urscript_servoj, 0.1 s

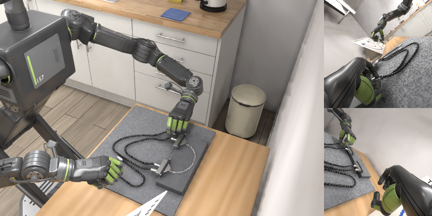R joints 27 67 -31 117 68 -30 -7, 509 -232 96, 47 22 -86, 63 60 50, 9, tips 17 29 106, 18 64 108, 6 43 74, -10 40 66, -21 39 60. L joints 61 32 -65 58 135 -66 -88, 553 82 21, 1 -54 -84, 0 84 -54, 0, tips 18 -37 105, 19 -56 108, 6 -45 63, -10 -42 56, -22 -42 51. Torso joints 407. Base. Camera 851 -667 830, -31 70 -64, 90 43 2
servoj([0.4636, 1.1723, -0.5394, 2.0391, 1.1929, -0.5170, -0.1151]) # right
rq_move(230) # right
set_thumb([0.017, 0.029, 0.106]) # right
set_index([0.018, 0.064, 0.108]) # right
set_middle([0.006, 0.043, 0.074]) # right
set_ring([-0.010, 0.040, 0.066]) # right
set_little([-0.021, 0.039, 0.060]) # right
servoj([1.0593, 0.5507, -1.1287, 1.0176, 2.3522, -1.1589, -1.5347]) # left
rq_move(255) # left
set_thumb([0.018, -0.037, 0.105]) # left
set_index([0.019, -0.056, 0.108]) # left
set_middle([0.006, -0.045, 0.063]) # left
set_ring([-0.010, -0.042, 0.056]) # left
set_little([-0.022, -0.042, 0.051]) # left
set_torso([0.407])
set_base([0.000, 0.000, 0.0000])

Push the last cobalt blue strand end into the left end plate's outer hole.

servoj([0.4647, 1.1712, -0.5403, 2.0374, 1.1944, -0.5173, -0.1169]) # right
rq_move(229) # right
set_thumb([0.018, 0.029, 0.106]) # right
servoj([1.0731, 0.5223, -1.1314, 0.9596, 2.3555, -1.1948, -1.5390]) # left
set_thumb([0.020, -0.050, 0.098]) # left
set_index([0.022, -0.042, 0.099]) # left
set_ring([-0.011, -0.042, 0.056]) # left
set_base([0.000, 0.000, -0.0003])
